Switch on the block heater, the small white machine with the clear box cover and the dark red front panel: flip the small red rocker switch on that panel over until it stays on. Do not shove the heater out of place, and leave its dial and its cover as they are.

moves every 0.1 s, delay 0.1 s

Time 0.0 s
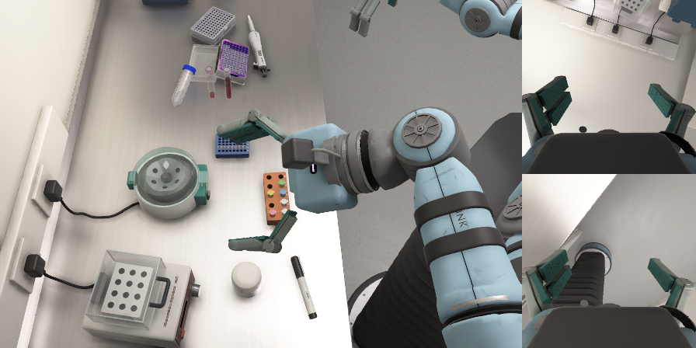C558 R568689474500600500570500572120e608650434 L490622321415551511506530405120e549596255

hold
L499500500501499500500
L497502502505498499500
L492506504512495499500
L486511506520491498500
L480517508527486496500
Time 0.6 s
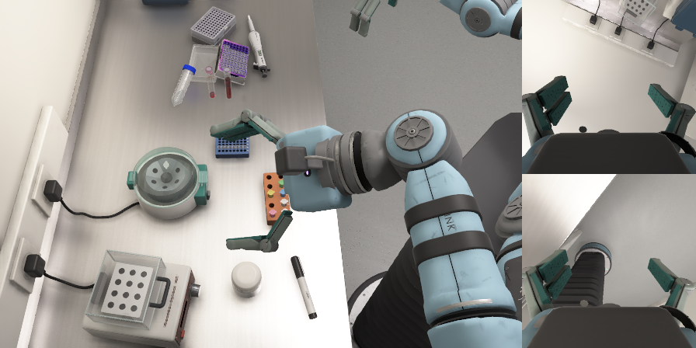C558 R568689474500600500570500572120e608650434 L487625322415551513513544411120e544601255

L476524509535481494500
R500500500 L475532509541477493500
L474540508546473491500
L475550506550468489500e473570515
L478560504552462487500e482572516
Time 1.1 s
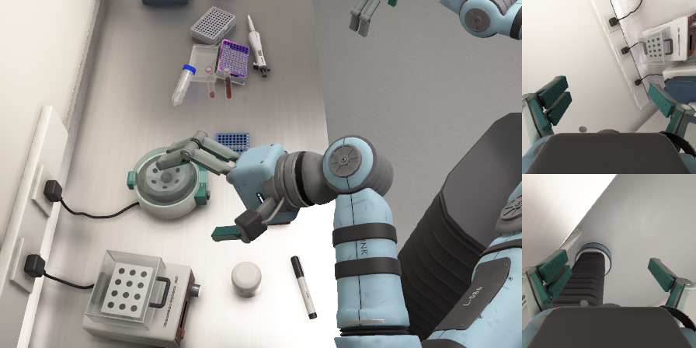C558 R568689474500600500570500572120e608650434 L474643327417554515550584478120e530628261

L485567501551458486500e492574518
L492573498550455486500e501574522
L501578496547453486500
L510577494541453487500
L517575492537453488500
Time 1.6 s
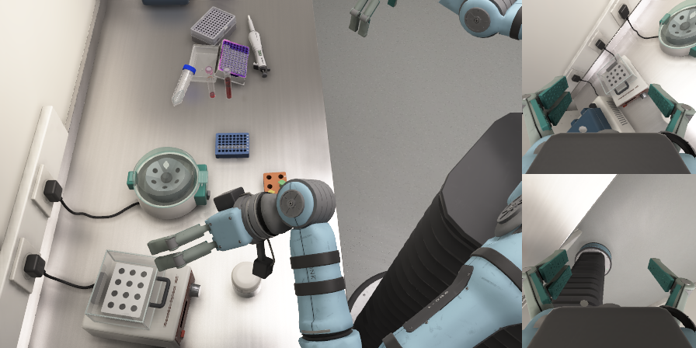C558 R568689474500600500570500572120e608650434 L470680326425566503540543581120e532664271

L522567492530457490500
L524558493523462492500
L524547494517469493500
L520535495512476495500
L514522497507484497500
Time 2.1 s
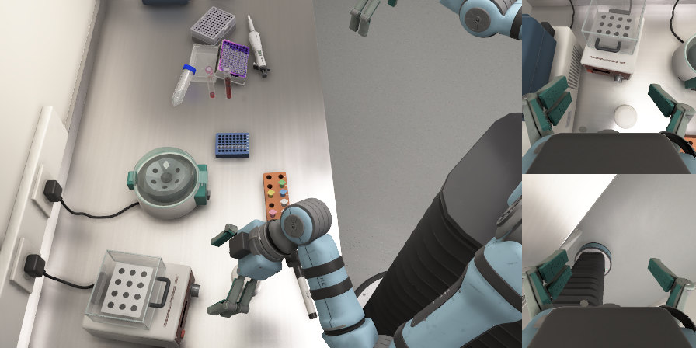C558 R568689474500600500570500572120e608650434 L481708322438577488483502599120e544685280

L507509499503493498500
hold
hold
L499501499500500500460
L497506496500500500460
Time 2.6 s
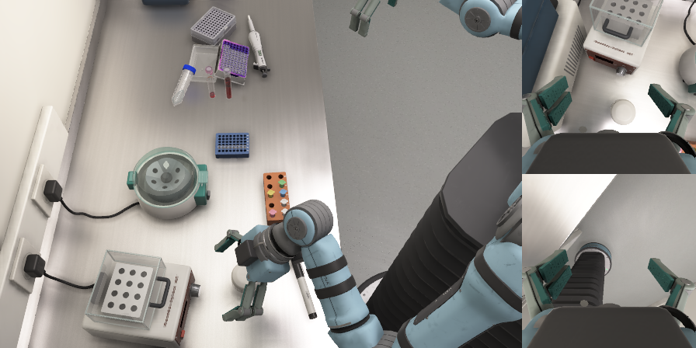C558 R568689474500600500570500572120e608650434 L483711322440579486477500597118e546686281

L495512492500500500460
L493519488500500500460
L491523485500500500460
L489525483500501500460
L489526481500501500460
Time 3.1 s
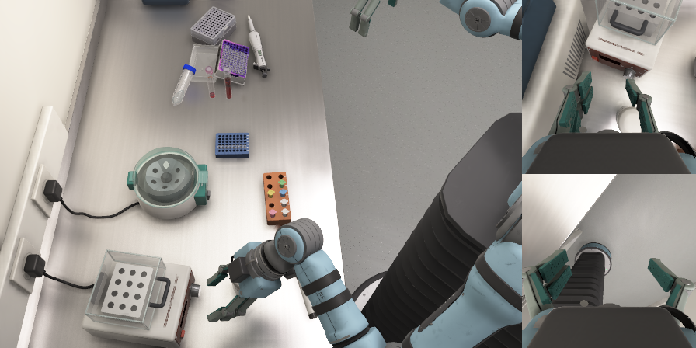C558 R568689474500600500570500572120e608650434 L479721316440579486477500597037e547684275

L488526481500500500462
L488523482
L489519483
L490515486
L492510492
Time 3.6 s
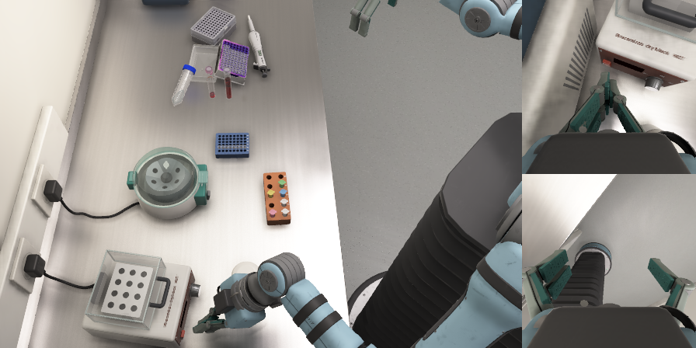C558 R568689474500600500570500572120e608650434 L472732307440579486477500597000e548682272

L493505498
L493502501
L494500501
L495499501
L495498501
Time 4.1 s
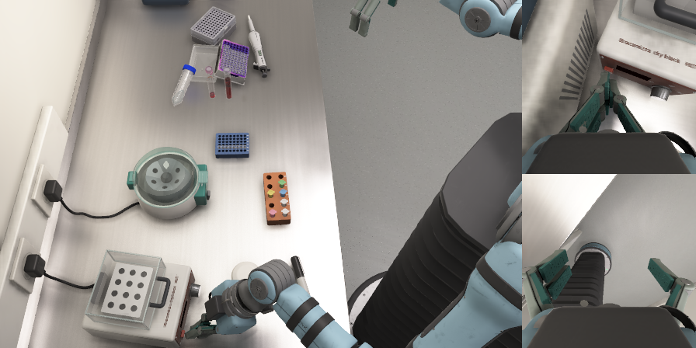C558 R568689474500600500570500572120e608650434 L469734307440579485477500597000e547683274

L493497501
L493498501
hold
hold
hold
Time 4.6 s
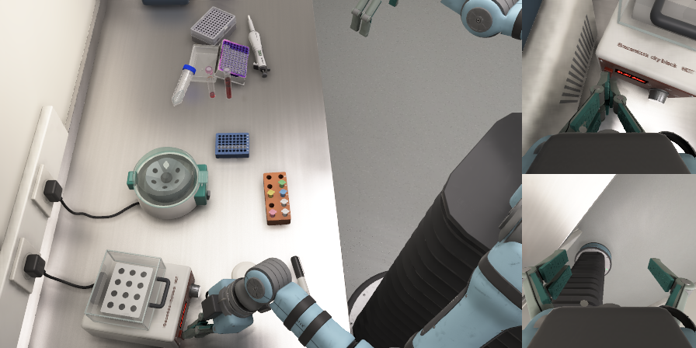C558 R568689474500600500570500572120e608650434 L468733307441579485476500597000e546683275

L501500500
L508499500
L514494500
L516484503500500500536
L518472510
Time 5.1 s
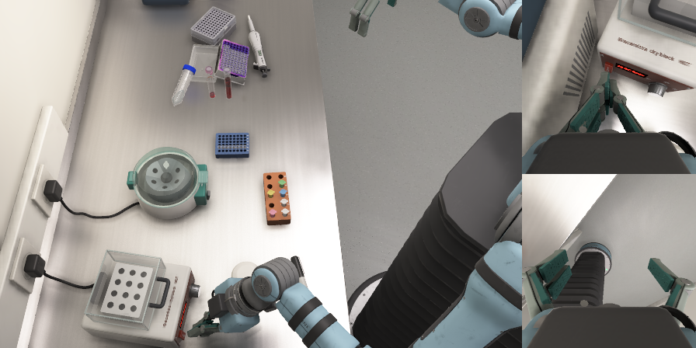C558 R567689474500600500570500572120e608650434 L472730307440579486477500597000e547681271

L519464519500500500540
L519459527500500500540
L519459532500500500540
L515466528500500500540
L511475520500500499540
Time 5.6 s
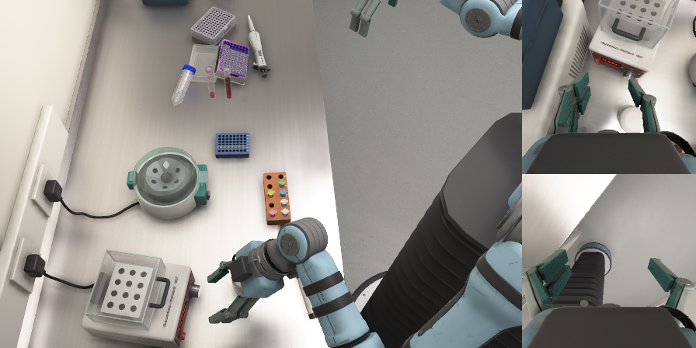C558 R568689474500600500570500572120e608650434 L482711320439578486477499597083e545683277

L506487510500500499537
L502495503500500500500
hold
hold
hold
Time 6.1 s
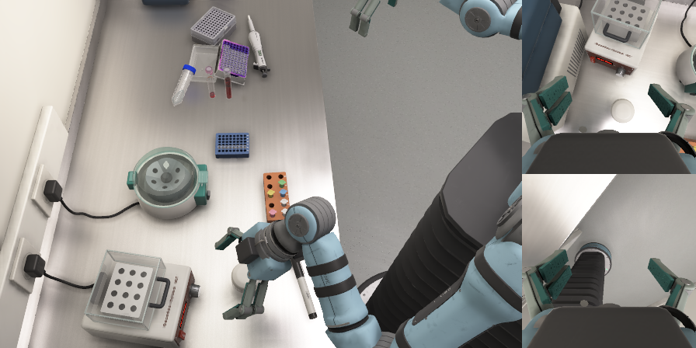C558 R568689474500600500570500572120e608650434 L484708322440579486477500597120e544685280

L501500501
hold
hold
hold
hold
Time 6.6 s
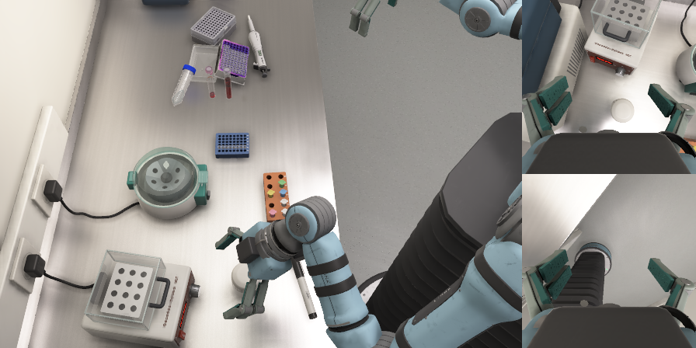C558 R568689474500600500570500572120e608650434 L484708322440579486477500597120e544685281

hold
hold
hold
hold
hold
